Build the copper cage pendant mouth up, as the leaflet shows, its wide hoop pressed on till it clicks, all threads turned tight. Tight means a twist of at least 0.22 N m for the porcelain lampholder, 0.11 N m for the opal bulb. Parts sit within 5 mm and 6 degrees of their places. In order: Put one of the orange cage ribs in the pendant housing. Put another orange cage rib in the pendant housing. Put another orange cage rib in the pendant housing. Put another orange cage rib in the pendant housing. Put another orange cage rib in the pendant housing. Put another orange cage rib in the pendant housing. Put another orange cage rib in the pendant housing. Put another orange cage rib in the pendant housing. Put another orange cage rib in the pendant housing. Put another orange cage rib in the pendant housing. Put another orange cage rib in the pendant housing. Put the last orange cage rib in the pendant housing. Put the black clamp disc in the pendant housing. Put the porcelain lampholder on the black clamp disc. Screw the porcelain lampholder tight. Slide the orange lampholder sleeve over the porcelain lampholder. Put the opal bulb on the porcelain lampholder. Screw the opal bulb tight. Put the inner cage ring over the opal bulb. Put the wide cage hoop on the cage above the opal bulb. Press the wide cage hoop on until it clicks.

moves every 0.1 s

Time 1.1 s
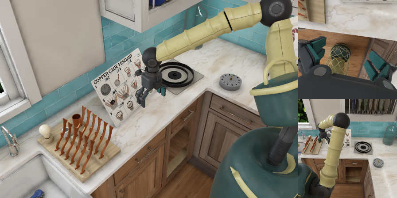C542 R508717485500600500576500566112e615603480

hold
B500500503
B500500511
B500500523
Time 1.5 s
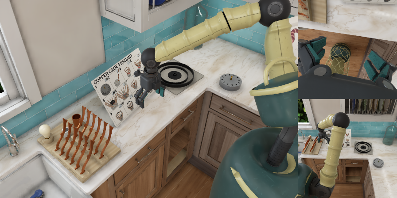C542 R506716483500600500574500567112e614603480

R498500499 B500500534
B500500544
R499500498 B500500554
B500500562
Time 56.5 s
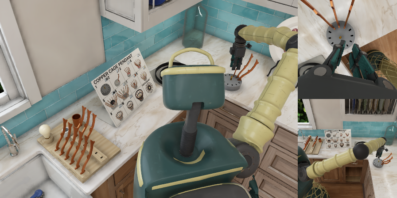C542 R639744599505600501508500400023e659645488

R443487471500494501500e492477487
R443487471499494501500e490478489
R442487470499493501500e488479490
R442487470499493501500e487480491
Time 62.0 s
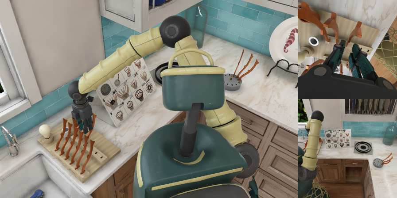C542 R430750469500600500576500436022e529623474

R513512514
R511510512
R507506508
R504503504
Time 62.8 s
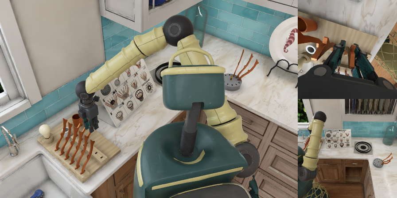C542 R435754475499600499576500435017e532624478

R500500500500500500500
hold
hold
hold
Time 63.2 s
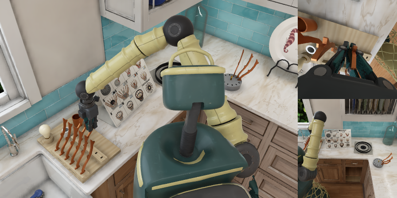C542 R435754475499600499576500435005e532624479

R500493500
R500486500
R500477499
R500472499
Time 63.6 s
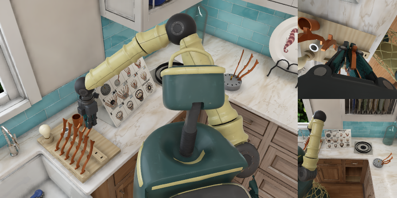C542 R435749475499600499576500435005e534622477

R500475500e511492498
R500484500
R500493500
hold
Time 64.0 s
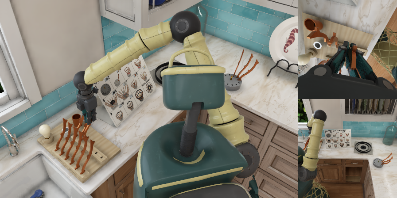C542 R435741475499600499576500435005e537619476

hold
hold
R506499504500499500500
R514499508
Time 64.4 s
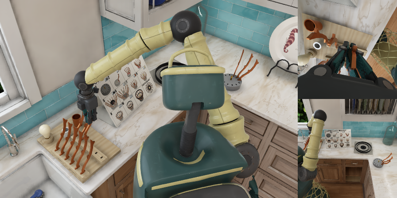C542 R436741476499600499577500436005e538619476

R526498514500498500500e523496509
R536498521500497500500e533496513
R546498529500496500500e542497516
R552499534500496499500e548498517
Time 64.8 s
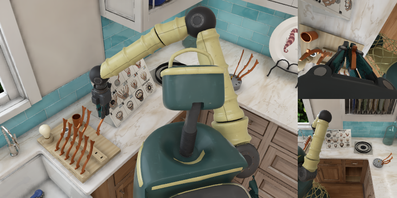C542 R453740486499600499580501439005e552617482

R554499536500496499500e550499517
R554499538500496499500e550501515
R554499538501495499500e551503513
R554499538501495499500e551505512
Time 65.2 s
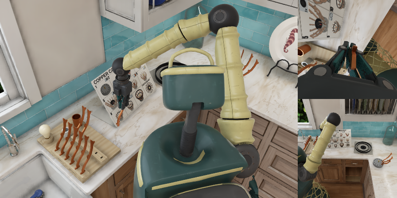C542 R476740503499600500584501445005e575618489

R554499539501496499500e551506510
R553499539500496499500e550508508
R553499539500495499500e549510506
R553499540501495499500e548511505
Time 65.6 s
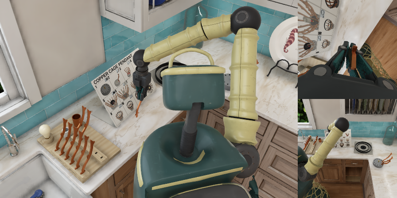C542 R499740521499600500587501451005e597621494

R553499540501495499500e547512504
R553500539501495499500e545513502
R553500539501496499500e543514500
R552499540501496499500e541515500
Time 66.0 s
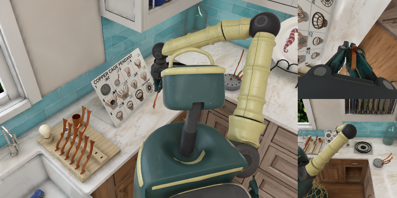C542 R521740538500600501590501457005e618627495

R552499540501495499500e539516499
R552500540501495499500e537517498
R553500540501495499500e535517497
R553499540501495499500e532517498
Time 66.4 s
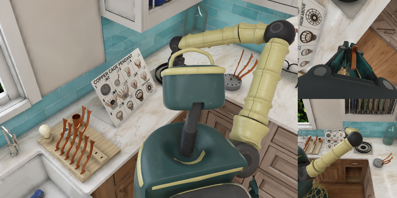C542 R541740554500600501593501463005e636635495

R552499540501496499500e529518498
R552499541501496499500e526518498
R553499541501495499500e524518498
R552499540501495499500e522517499
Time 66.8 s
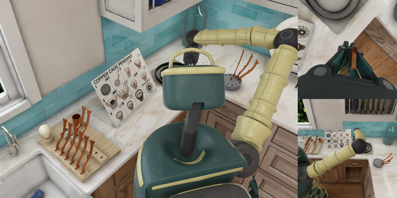C542 R564739572500600502595501470005e648643494

R552500540501495499500e519517500
R552500540501495499500e515517501
R552500540501496499500e513517502
R553500540501496499500e510517504
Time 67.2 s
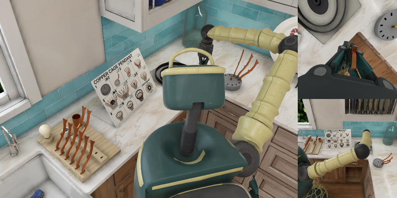C542 R589740592500600502597500477005e656651494

R553499541502495499500e507516505
R552500541502495499500e504517507
R552500540501496499500e501518510
R552501540501496499500e498518512
